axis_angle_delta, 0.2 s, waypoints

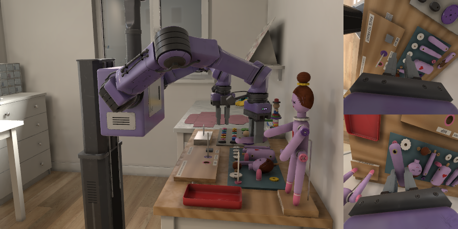R 513 -158 156, -1 1 -100, -43 90 1, 22. L 390 122 150, 0 -1 -100, 96 26 0, 24. Base. Camera 451 -1228 438, -20 96 -19, 98 20 -2

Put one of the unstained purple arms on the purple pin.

right position: -5.2 4.4 0.0; rotation: 0.03 -0.01 1.00 39.5; gripper: 0.0
left position: 2.4 3.5 -5.9; rotation: 0.59 -0.27 0.76 0.9
base: 0.0 0.0 0.0
